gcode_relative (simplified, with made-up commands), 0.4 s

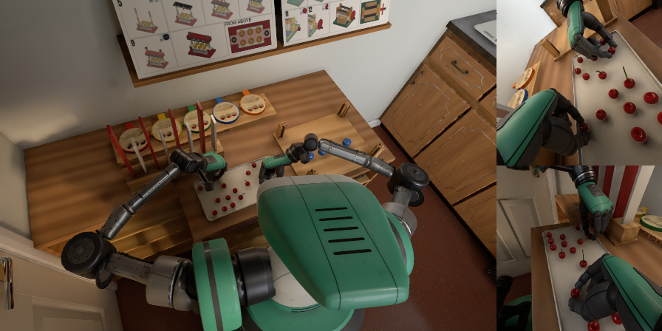R 393 -43 19, -51 26 -82, 45 89 0, 7, tips 15 31 124, 15 63 125, 6 43 74, -10 40 66, -21 39 60. L 461 132 22, 0 0 -100, -44 90 0, 6, tips 15 -32 124, 16 -62 125, 6 -43 74, -10 -40 66, -22 -39 59. Base. Camera -6 211 923, 47 -20 -86, -24 -97 9

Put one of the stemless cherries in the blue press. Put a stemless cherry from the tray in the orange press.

T1 G91 G1 X1.1 Y0.3 Z19.5 A0.0 B0.0 C-0.3 S0.0
T1 M100 (thumb) 0.6 2.8 -0.8
T1 M100 (index) 0.5 -2.9 -0.7
T1 M100 (middle) 0.1 0.1 -4.9
T1 M100 (ring) 0.1 0.1 -4.5
T1 M100 (little) 0.9 0.0 -3.2
T2 G91 G1 X-0.3 Y-2.0 Z19.2 A0.0 B0.0 C0.5 S0.0
T2 M100 (thumb) -0.2 -1.6 -0.5
T2 M100 (index) 0.1 1.7 -0.5
T2 M100 (middle) 0.1 -0.2 -3.7
T2 M100 (ring) 0.1 0.1 -3.8
T2 M100 (little) 0.6 -1.0 -2.3
